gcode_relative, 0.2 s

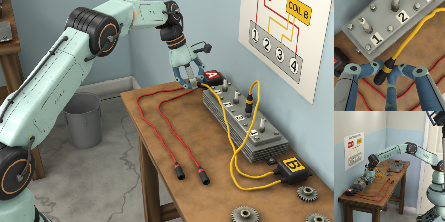R 587 302 94, 27 -28 -92, -93 -31 -17, 8, tips 0 -20 145, 5 7 139, -2 8 138. Base. Camera 31 -821 859, 31 76 -57, 92 -40 -3

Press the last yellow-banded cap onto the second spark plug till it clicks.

G91 G1 X12.1 Y-21.9 Z26.3 A-9.2 B-5.9 C6.0 S33.6
